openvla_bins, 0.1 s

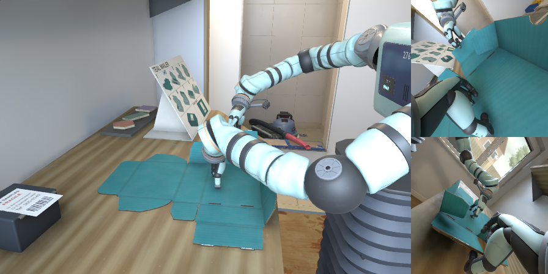R 92 3 1015, -15 99 8, -44 1 -90, 26, tips 14 13 90, 13 66 92, 6 36 63. L 33 126 852, -1 94 34, 3 34 -94, 24, tips 12 -14 90, 14 -64 90, 5 -37 61. Base. Camera 416, 0 -94 -35

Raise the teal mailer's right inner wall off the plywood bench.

128 130 126 128 128 128 79 128 128 128 128 128 128 128 128 128 128 128 128 128 128 128 77 128 128 128 128 128 128 128 128 128 128 128 128
